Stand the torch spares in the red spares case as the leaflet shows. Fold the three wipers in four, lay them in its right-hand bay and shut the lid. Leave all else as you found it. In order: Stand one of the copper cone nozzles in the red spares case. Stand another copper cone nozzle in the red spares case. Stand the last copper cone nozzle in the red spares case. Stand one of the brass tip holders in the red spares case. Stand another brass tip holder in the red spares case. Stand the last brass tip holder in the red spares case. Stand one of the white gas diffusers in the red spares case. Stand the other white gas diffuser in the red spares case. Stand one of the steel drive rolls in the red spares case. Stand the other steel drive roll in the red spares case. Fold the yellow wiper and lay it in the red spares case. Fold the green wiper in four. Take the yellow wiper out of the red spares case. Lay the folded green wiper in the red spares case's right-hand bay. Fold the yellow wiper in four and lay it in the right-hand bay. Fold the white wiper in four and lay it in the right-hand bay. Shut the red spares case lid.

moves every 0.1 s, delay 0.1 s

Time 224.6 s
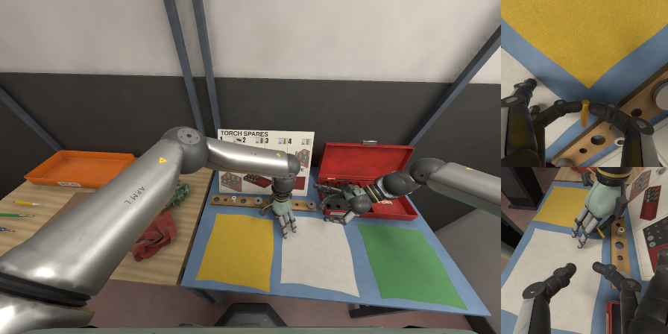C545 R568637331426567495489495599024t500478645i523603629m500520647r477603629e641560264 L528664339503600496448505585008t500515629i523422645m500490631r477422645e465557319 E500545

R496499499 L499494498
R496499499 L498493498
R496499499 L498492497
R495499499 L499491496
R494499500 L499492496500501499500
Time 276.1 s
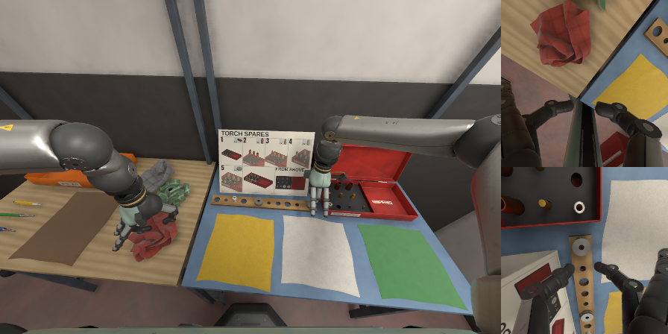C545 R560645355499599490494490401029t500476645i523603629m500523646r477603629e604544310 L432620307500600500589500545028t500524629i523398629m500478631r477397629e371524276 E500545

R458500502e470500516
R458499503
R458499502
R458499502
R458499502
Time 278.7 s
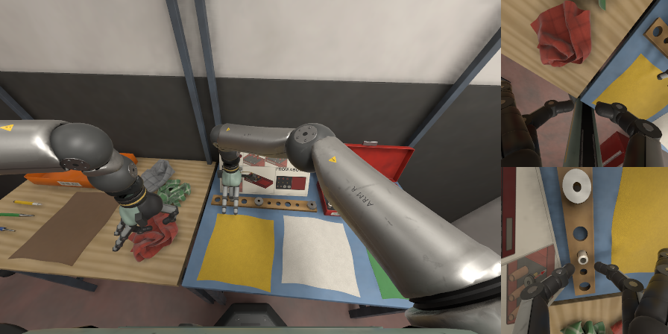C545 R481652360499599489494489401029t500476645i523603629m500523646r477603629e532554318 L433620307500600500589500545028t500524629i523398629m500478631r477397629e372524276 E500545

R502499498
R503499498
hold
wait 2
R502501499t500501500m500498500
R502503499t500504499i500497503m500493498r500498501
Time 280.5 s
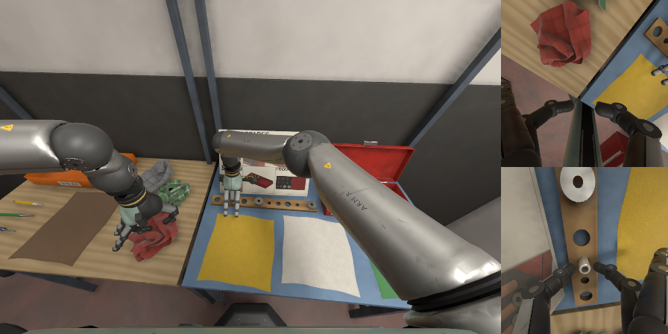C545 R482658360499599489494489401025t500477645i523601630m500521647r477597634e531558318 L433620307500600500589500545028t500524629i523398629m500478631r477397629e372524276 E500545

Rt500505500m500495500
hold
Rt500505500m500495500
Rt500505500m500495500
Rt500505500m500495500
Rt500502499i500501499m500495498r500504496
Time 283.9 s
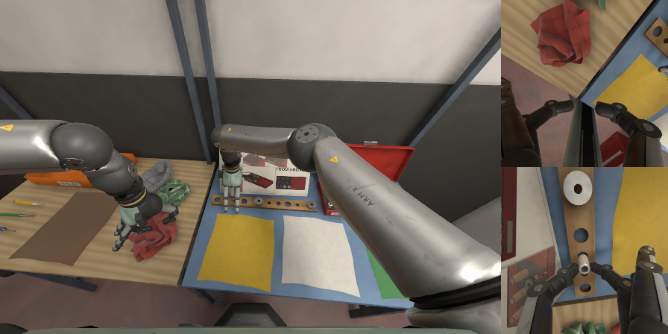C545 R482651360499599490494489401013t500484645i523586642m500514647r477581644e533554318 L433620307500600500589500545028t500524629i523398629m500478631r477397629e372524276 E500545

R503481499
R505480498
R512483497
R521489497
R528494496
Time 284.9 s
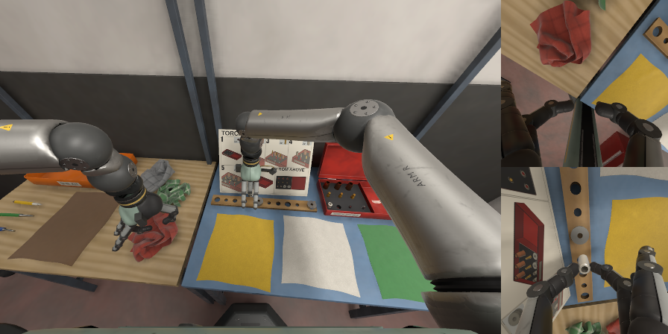C545 R503642359499599490494490401013t500484645i523587642m500514647r477581644e559544322 L432620307500600500589500545028t500524629i523398629m500478631r477397629e372524275 E500545

R534499496500501499500
R534500496
R533500496500500500500
R533499496
R533499496
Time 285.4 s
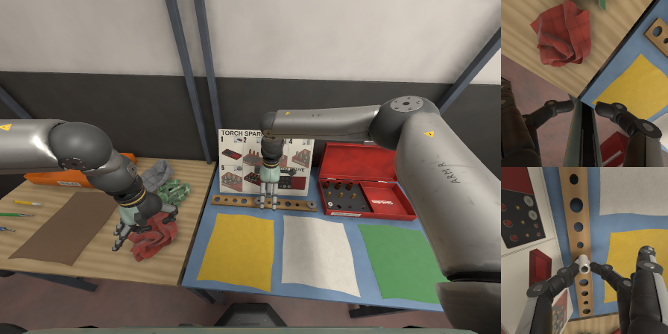C545 R521642357499600490493490401013t500484645i523587642m500514647r477581644e575542321 L432620307500600500589500545028t500524629i523398629m500478631r477397629e371524275 E500545

R533499496
R533499496
R533499496
R533499496e522495492
R533499496500500499500
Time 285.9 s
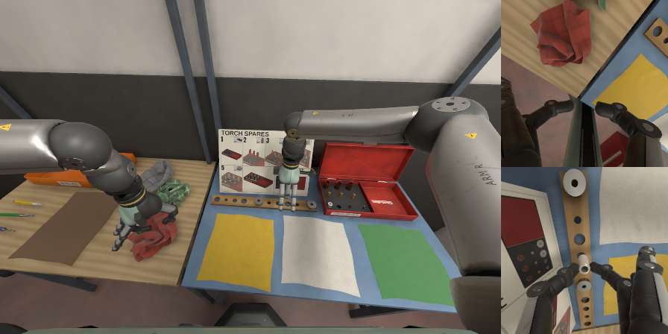C545 R539642356500600490493490401013t500484645i523587642m500514647r477581644e589541317 L432620307500600500589500545028t500524629i523398629m500478631r477397629e371524275 E500545

R533499496
R533500496
R533500496501500500500
R533499496
R533498496
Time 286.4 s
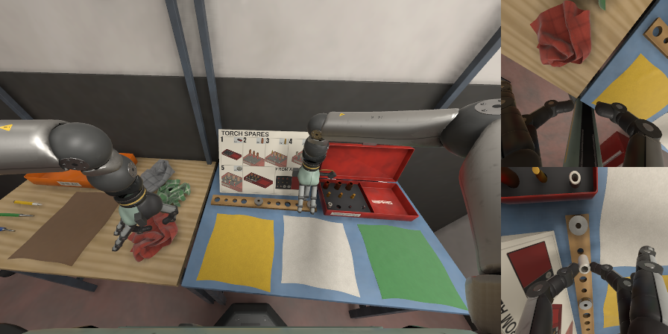C545 R557642355500600491493491401013t500484645i523587641m500514647r477581644e602540311 L432620307500600500589500545028t500524629i523398629m500478631r477397629e371524275 E500545

R533499496
R532500496
R532499496
R532499497e514497489
R532499497
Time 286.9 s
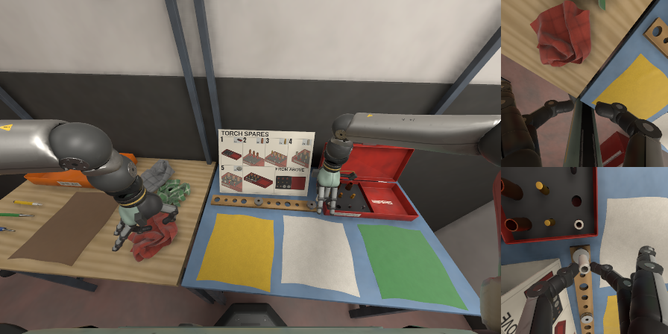C545 R575642353500600491494491401013t500484645i523587641m500514647r477581644e612539304 L432620307500600500589500545028t500524629i523398629m500478631r477397629e371524275 E500545

R531499496
R531499496
R529499497501500499500
R526500497
R522502496
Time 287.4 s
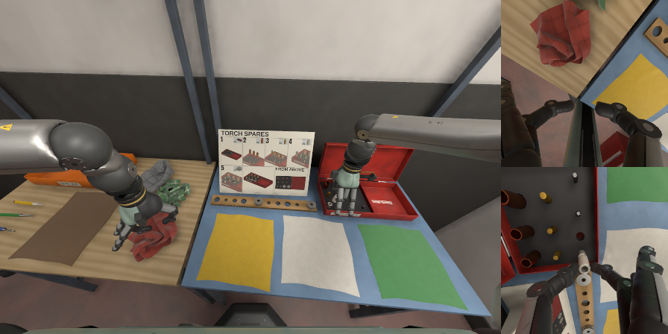C545 R591642352501600492494492401013t500484645i523587641m500514647r477581644e620539297 L432620307500600500589500545028t500524629i523398629m500478631r477397629e371524276 E500545

R519505497
R513509498
R507513498
R503513499
R501511499
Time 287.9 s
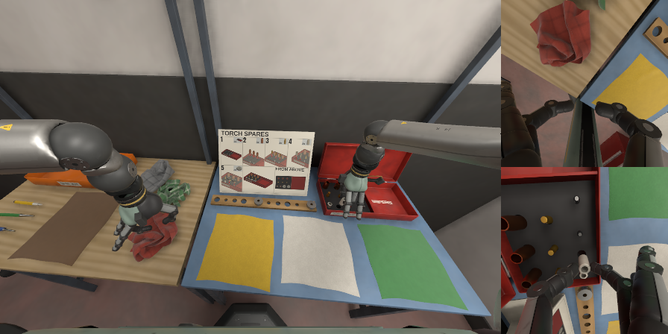C545 R597648352501600492493492401013t500484645i523587641m500514647r477581644e621542296 L432620307500600500589500545028t500524629i523398629m500478631r477397629e371524276 E500545

R499508499
R499506498e501509501
R500503498
hold
hold
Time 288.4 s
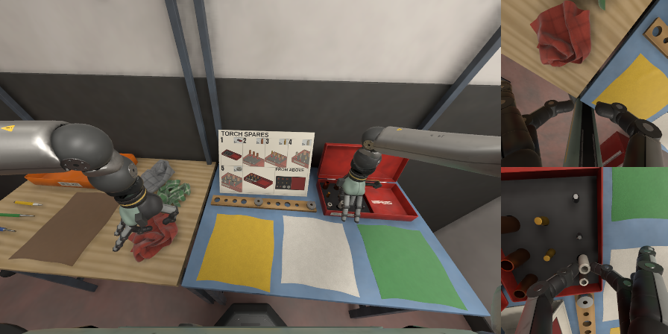C545 R597651352501600492493492401013t500484645i523587641m500514647r477581644e622546296 L432620307500600500589500545028t500524629i523398629m500478631r477397629e371524276 E500545

hold
R499499499
hold
R498499499
R498499500
hold
R499499499
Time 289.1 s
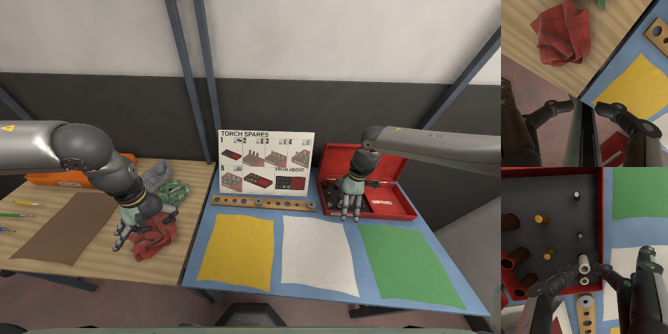C545 R596651352501600492493492401013t500484645i523587641m500514647r477581644e621546297 L432620307500600500589500545028t500524629i523398629m500478631r477397629e371524276 E500545

hold
hold
R500500499
R500501500
hold
hold
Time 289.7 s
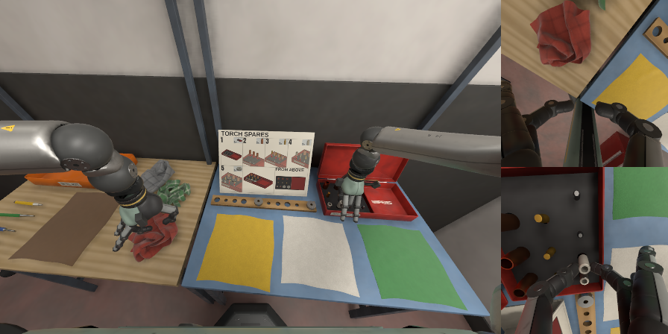C545 R596652352501600492493492401013t500484645i523587641m500514647r477581644e621546297 L432620307500600500589500545028t500524629i523398629m500478631r477397629e371524276 E500545

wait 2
R501500499
R501502499
R500502499
R500502499
R500502499
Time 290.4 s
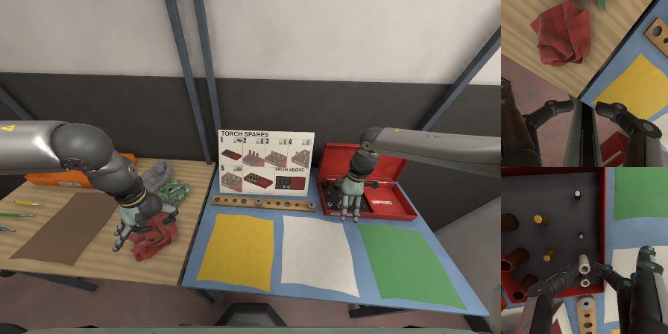C545 R597653352501600492493492401013t500484645i523587641m500514647r477581644e621547297 L432620307500600500589500545028t500524629i523398629m500478631r477397629e371524276 E500545

R500502498
R500502498
R500499499
hold
hold
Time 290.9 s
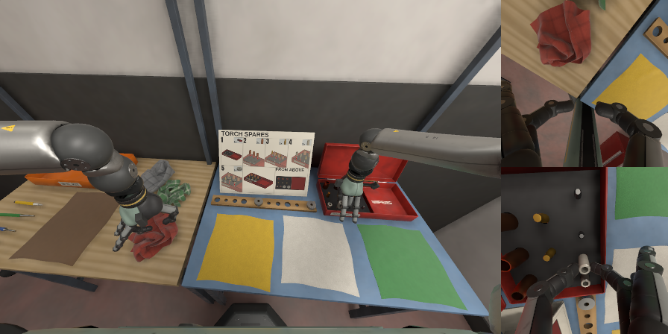C545 R597653353501600492493492401013t500484645i523587641m500514647r477581644e621547297 L432620307500600500589500545028t500524629i523398629m500478631r477397629e371524276 E500545

hold
hold
hold
R500499498
R500499498
hold
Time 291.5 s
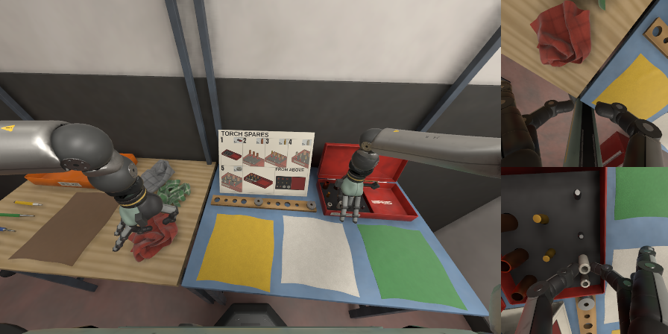C545 R597653352501600492493492401013t500484645i523587641m500514647r477581644e621547297 L432620307500600500589500545028t500524629i523398629m500478631r477397629e371524276 E500545

R500500498
hold
R499501499
R499501499
R500501499
hold
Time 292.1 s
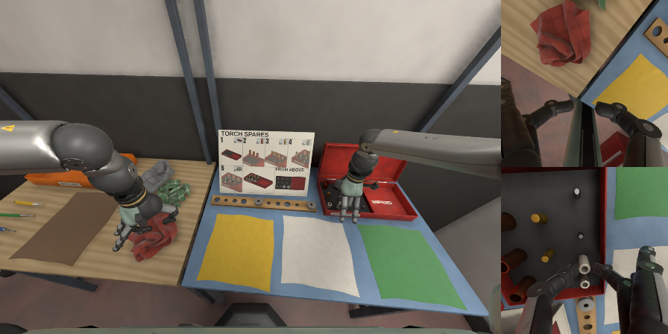C545 R596654352501600492493492401013t500484645i523587641m500514647r477581644e621547297 L432620307500600500589500545028t500524629i523398629m500478631r477397629e371524276 E500545

R500500499
R500500499
R500501499
hold
R500500499
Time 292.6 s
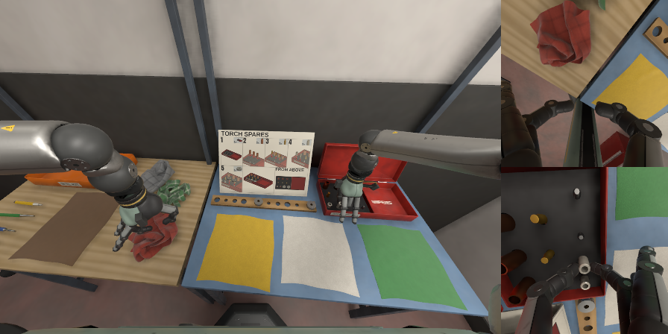C545 R597655352501600492493492401013t500484645i523587641m500514647r477581644e621548297 L432620307500600500589500545028t500524629i523398629m500478631r477397629e371524276 E500545

R500500499
R500501499
hold
hold
hold
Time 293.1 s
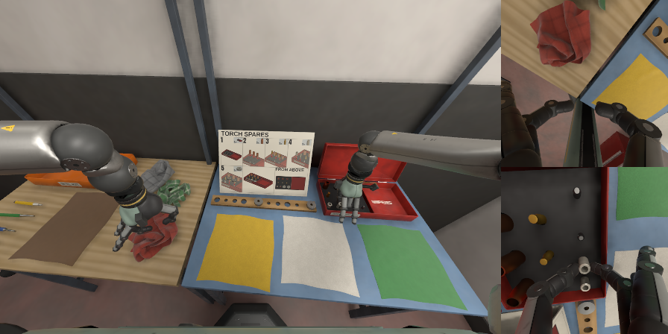C545 R597655352501600492493492401013t500484645i523587641m500514647r477581644e621548298 L432620307500600500589500545028t500524629i523398629m500478631r477397629e371524276 E500545

Rt500505498i500501499m500494498
Rt500501500i500501500m500499500
Rt500499500m500501500
Ri500501499
Rt500499500m500500499
Rt500498500m500501500
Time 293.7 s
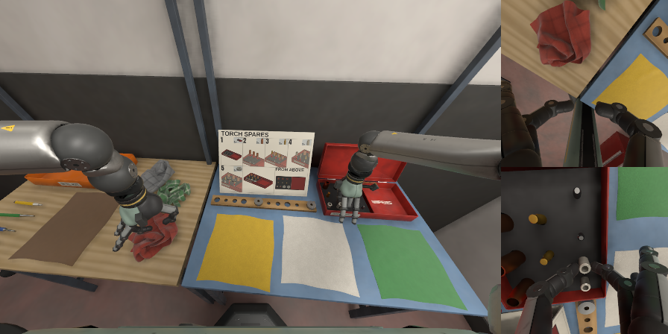C545 R597655352501600492493492401016t500482645i523586641m500516647r477581644e621548298 L432620307500600500589500545028t500524629i523398629m500478631r477397629e371524276 E500545

Rt500495500m500504500
Rm500504500
Rt500497500i500506497r500507496
Ri500511493r500513492
Ri500512492r500516490
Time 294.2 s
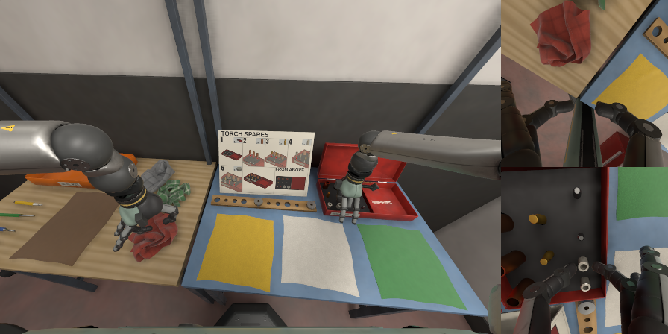C545 R597655352501600492493492401024t500478645i523589640m500520647r477584643e621548298 L432620307500600500589500545028t500524629i523398629m500478631r477397629e371524276 E500545

hold
hold
hold
Rr500501499
hold
Rr500499500
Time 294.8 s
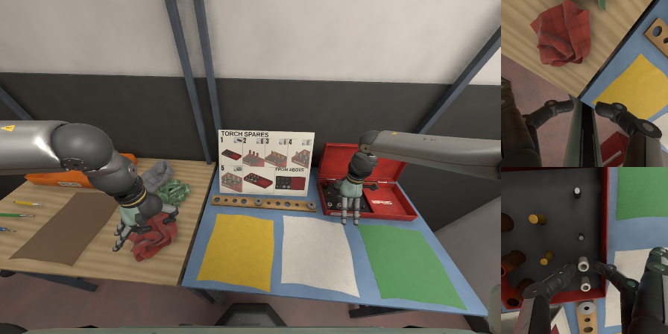C545 R597655352501600492493492401024t500478645i523597634m500520647r477597634e621548298 L432620307500600500589500545028t500524629i523398629m500478631r477397629e371524276 E500545

Rr500501499
hold
R499498498r500501499
R499495498
R500490499
R499485500i500503497r500506495
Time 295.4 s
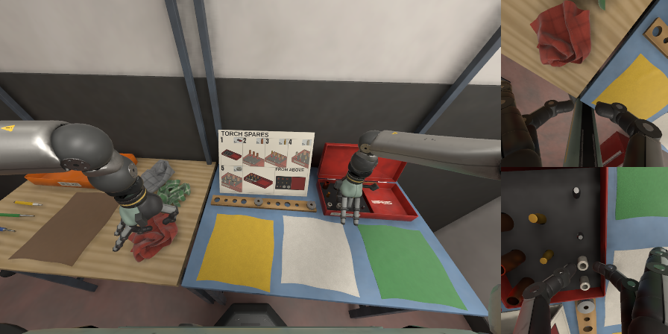C545 R596654352501600492493492401024t500478645i523597634m500520647r477592638e621547297 L432620307500600500589500545028t500524629i523398629m500478631r477397629e371524276 E500545

R495483500i500504497r500508494
R488485500
R481488501501500500500r500505496
R476494502i500504496r500504497
R475498501501500501500i500504496r500504496
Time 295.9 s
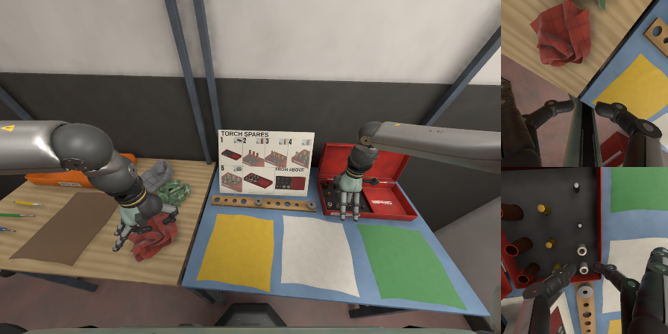C545 R590647353501600493493493400024t500478645i523599633m500520647r477598633e620544298 L432620307500600500589500545028t500524629i523398629m500478631r477397629e371524276 E500545

R474499501501500501500
R474499501i500502498r500503497
R474499501501500500500
R475501501502500500500e488499510
R476504501i500502498r500501499
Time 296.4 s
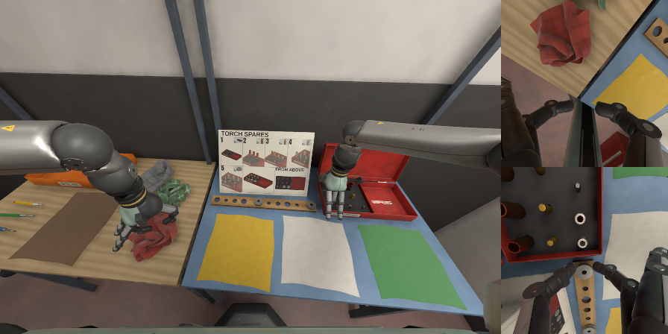C545 R576647354500600495493495400024t500478645i523597634m500520647r477602630e614544303 L432620307500600500589500545028t500524629i523398629m500478631r477397629e371524276 E500545

R479507501501500501500
R485512500
R492514500
R496511500
R498507499
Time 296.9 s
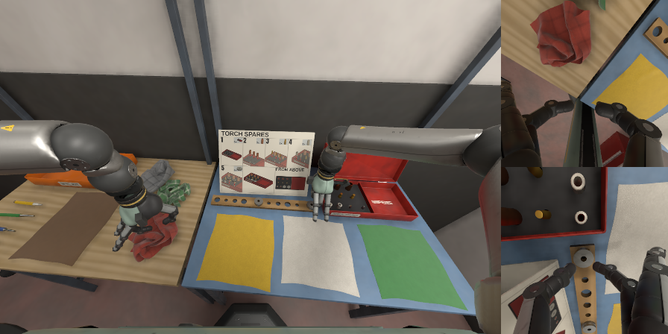C545 R568653355499600496494496400024t500478645i523596635m500520647r477602629e610548307 L432620307500600500589500545028t500524629i523398629m500478631r477397629e371524276 E500545

hold
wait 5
R501499499
hold
hold
hold
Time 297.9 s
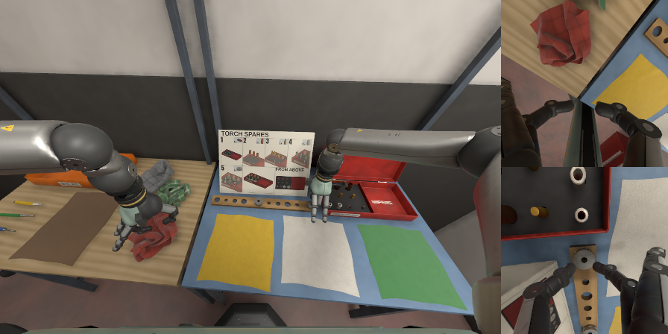C545 R568654355499600496494496400024t500478645i523596635m500520647r477603629e610548307 L432620307500600500589500545028t500524629i523398629m500478631r477397629e371524276 E500545

R500500499t500496500m500504500
Rt500493500m500507500
R500501499t500490500m500510500
Rt500490500m500510500
R501501499
R501502499
R500502498m500501500
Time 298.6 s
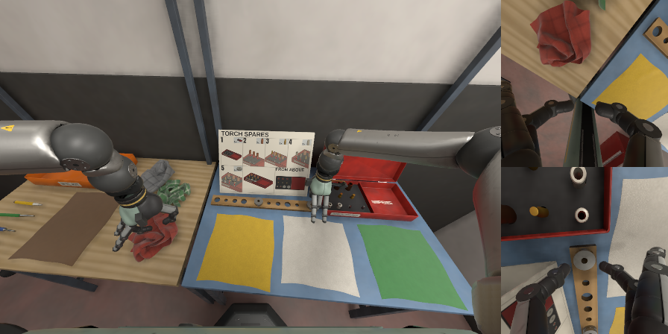C545 R568655355499600496494496400047t500467645i523596635m500532647r477603629e610549307 L432620307500600500589500545028t500524629i523398629m500478631r477397629e371524276 E500545

R500502498
R500503499
R501503499
R501503499
R501504499
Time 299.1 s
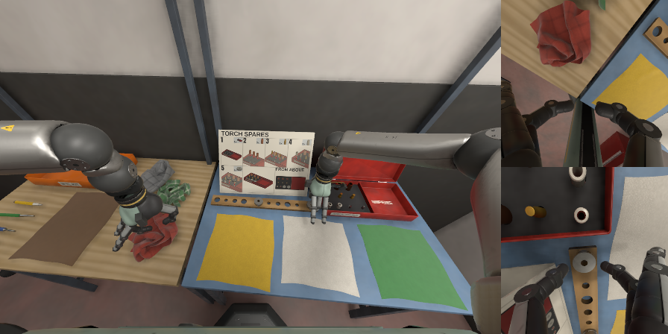C545 R568657355499600496494496400049t500466645i523596635m500533647r477603629e610550307 L432620307500600500589500545028t500524629i523398629m500478631r477397629e371524276 E500545

R500504499
R500503499
R500503499
R500504499
R500503499
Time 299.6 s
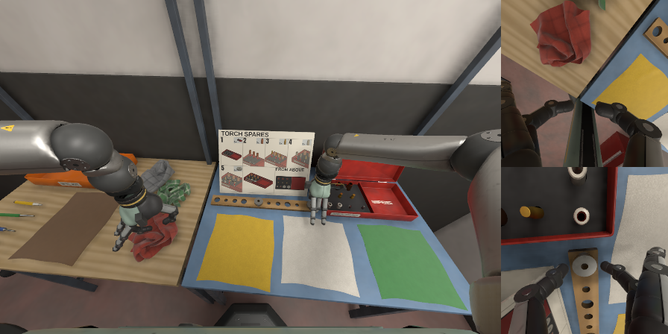C545 R568659355499600496493496400049t500466645i523596635m500533647r477603629e609551307 L432620307500600500589500545028t500524629i523398629m500478631r477397629e371524276 E500545

R500502499
R500501499
hold
R500500499
hold
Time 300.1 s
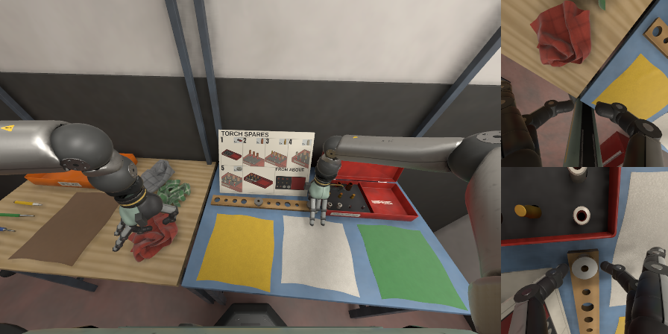C545 R568660355499600496494496400049t500466645i523596635m500533647r477603629e609552308 L432620307500600500589500545028t500524629i523398629m500478631r477397629e371524276 E500545

hold
hold
Rt500504500i500507494m500497500
Rt500506500m500495500
Rm500495500
Rt500506500m500495500
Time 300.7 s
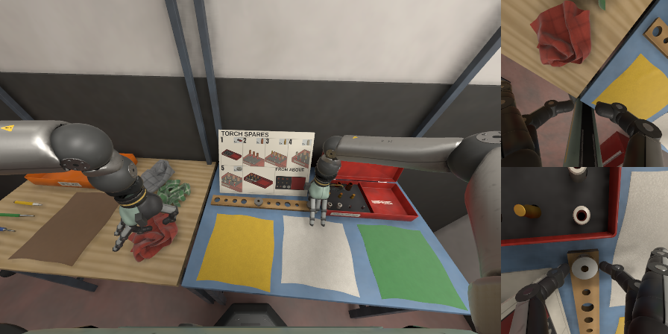C545 R568661355499600496494496400041t500470645i523600632m500529647r477603629e609552308 L432620307500600500589500545028t500524629i523398629m500478631r477397629e371524276 E500545

Rt500506500m500495500
Rt500506500m500495500
Rt500503499m500496499r500500501
Rt500506498i500499500m500491497r500497503
Rt500508497i500495504m500487496r500494505
Ri500493506r500494505
Rt500509498i500494505m500487497r500494505
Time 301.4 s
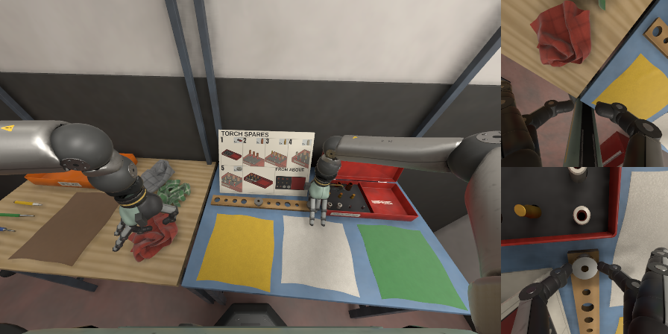C545 R568661355499600496494496400035t500473645i523596635m500526647r477599632e609552308 L432620307500600500589500545028t500524629i523398629m500478631r477397629e371524276 E500545

Rt500509498i500496503r500494505
Ri500496502r500493505
Ri500497502r500493505
Rr500493504
Ri500496503r500493504
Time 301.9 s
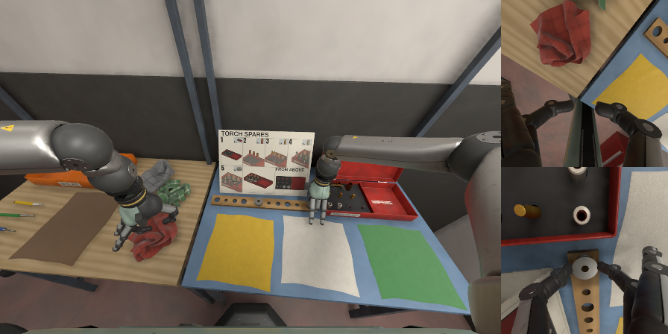C545 R568661355499600496494496400035t500473645i523589640m500526647r477590639e609552308 L432620307500600500589500545028t500524629i523398629m500478631r477397629e371524276 E500545

Ri500497502r500494503
Ri500499501r500494503
Ri500501499r500494503
hold
Rr500496502
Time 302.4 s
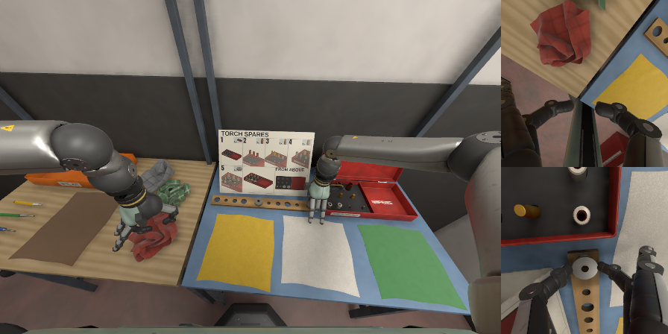C545 R568661355499600496494496400035t500473645i523587641m500526647r477581644e609552308 L432620307500600500589500545028t500524629i523398629m500478631r477397629e371524276 E500545

Ri500499501
Ri500497502
hold
R500497499i500501500
R500495499i500501499
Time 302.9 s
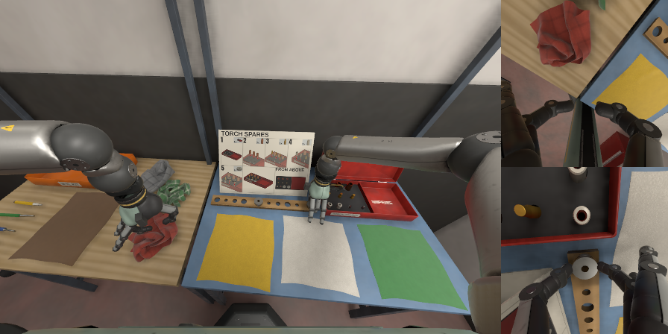C545 R568660355499600496494496400035t500473645i523585642m500526647r477578645e609552308 L432620307500600500589500545028t500524629i523398629m500478631r477397629e371524276 E500545

R500495499
R500495499i500501499m500487496
R500495499
R500496499
hold
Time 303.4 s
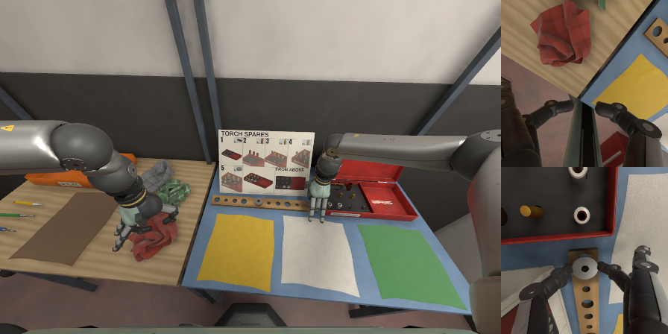C545 R568658355499600496494496400035t500474645i523583644m500526647r477578645e610551307 L432620307500600500589500545028t500524629i523398629m500478631r477397629e371524276 E500545

hold
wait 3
R500496499
R500493499
R501491499
R501489498
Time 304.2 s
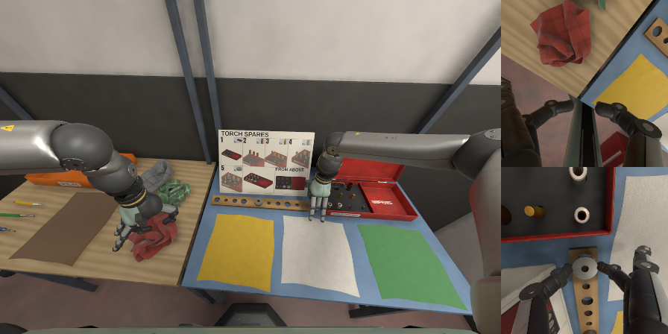C545 R568656355499600496494496400035t500473645i523584643m500526647r477578645e610550307 L432620307500600500589500545028t500524629i523398629m500478631r477397629e371524276 E500545

R500487499
R500485499
R504484498
R507484499e501489498
R507489499500504500500
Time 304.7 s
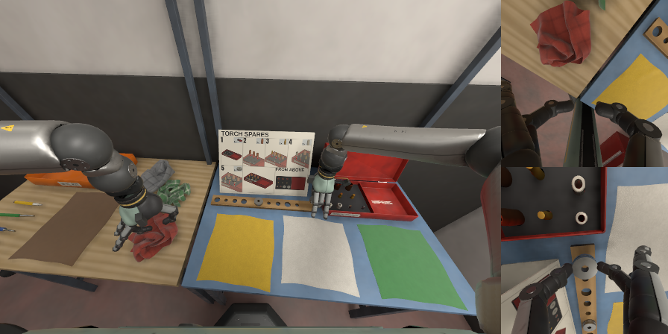C545 R569649354499600496494496400035t500473645i523584643m500526647r477578645e612545305 L432620307500600500589500545028t500524629i523398629m500478631r477397629e371524276 E500545

R507494499500508500500
R508497498500510500500
R510498499500511500500
R512499499500511500500
R513499498500511500500
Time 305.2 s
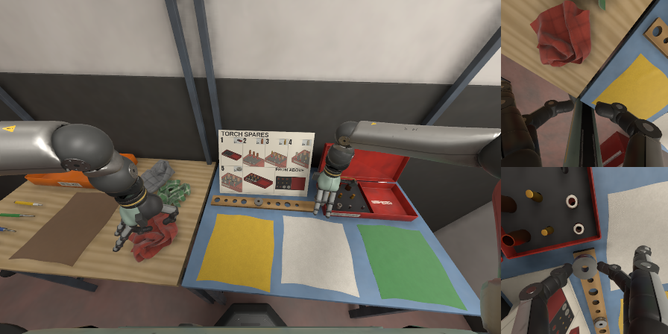C545 R574647355499600496475496403035t500473645i523584643m500526647r477578645e615546303 L432621307500600500589500545028t500524629i523398629m500478631r477397629e371524276 E500545

R513498498500511500500
R513499499500511500500
R513499499500511500500
R513499499500511500500
R512498499500511500500
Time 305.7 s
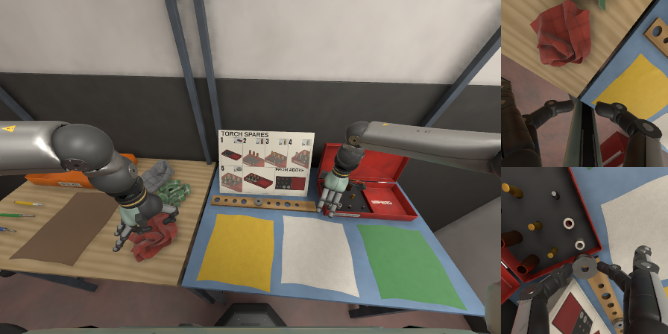C545 R581647355498600496456496411035t500473645i523584643m500526647r477578645e619547299 L432621307500600500589500545028t500524629i523398629m500478631r477397629e371524276 E500545

R513499498500511499500
R513499498500511499500
R513499498500510500500
R513499499500510500500
R513499499500511500500
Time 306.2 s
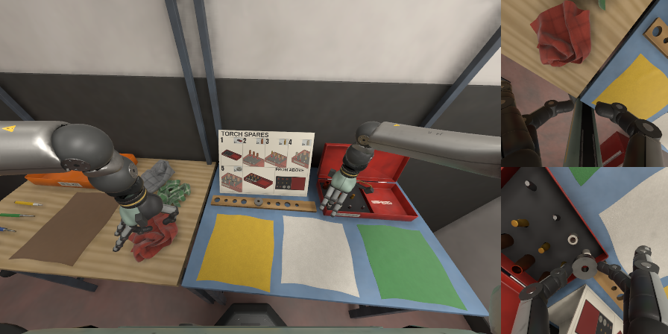C545 R588647354497600497438496421035t500473645i523584643m500526647r477578645e622548296 L432621307500600500589500545028t500524629i523398629m500478631r477397629e371524276 E500545

R513499498500511500500
R513499498500511500500
R512498499500511500500
R512498499500511500500
R512499498500511500500
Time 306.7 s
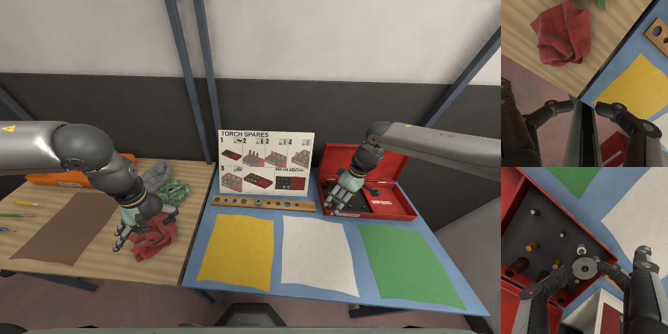C545 R595647354496600497423495436035t500473645i523584643m500526647r477578645e625549293 L432621307500600500589500545028t500524629i523398629m500478631r477397629e371524276 E500545

R512499498500510500500
R511499499500509500500
R510499499500509500500
R509498499501508500500
R508498499501506499500
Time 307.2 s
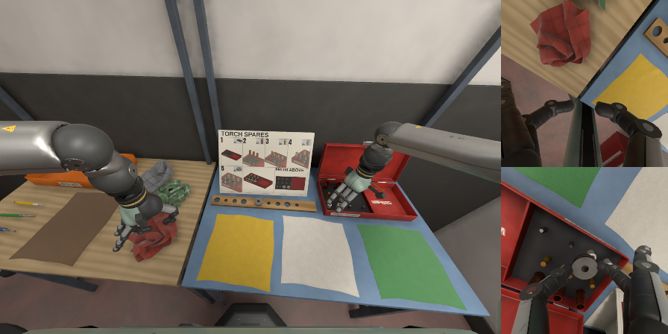C545 R602647354496600498413495451035t500473645i523584643m500526647r477578645e627550290 L432621307500600500589500545028t500524629i523398629m500478631r477397629e371524276 E500545

R505499499500505499500
R504499499500505500500e499498501
R503500499500503500500e498498502
R502501498
R500501498
